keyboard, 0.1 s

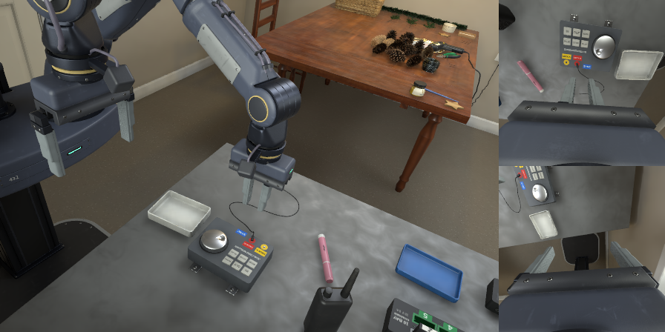R -193 326 429, 0 100 0, -56 0 -83, 110. L 70 481 510, 0 100 1, -89 -1 46, 24. Camera 617, 7 61 79, 99 -12 0

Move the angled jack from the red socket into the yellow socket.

L> d2 f16 s4 q4
